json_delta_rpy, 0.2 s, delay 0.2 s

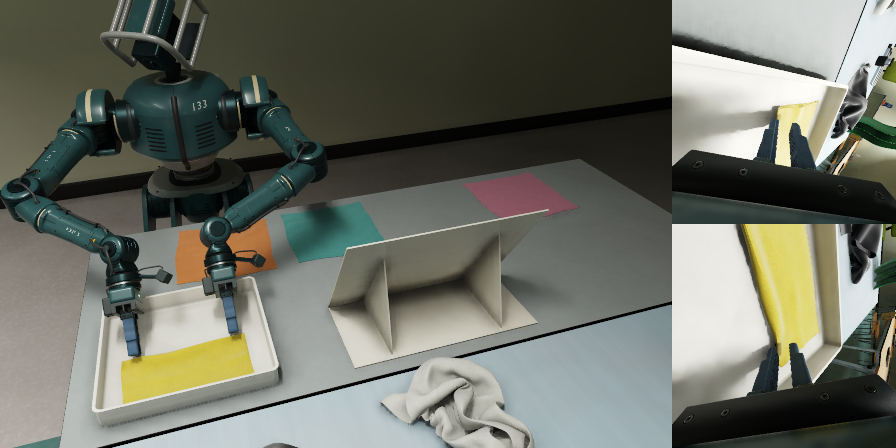R 676 -116 32, 71 6 -71, 70 6 71, 16. L 659 82 34, 71 6 -71, 70 6 71, 16. Base. Camera 1531 134 807, -83 17 -53, 21 98 -2

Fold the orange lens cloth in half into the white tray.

{"right": {"position": {"x": -7.1, "y": -0.3, "z": 17.1}, "rotation": {"roll": -0.2, "pitch": 2.2, "yaw": 0.0}}, "left": {"position": {"x": -7.0, "y": -0.9, "z": 17.2}, "rotation": {"roll": -0.2, "pitch": 2.2, "yaw": 0.0}}}
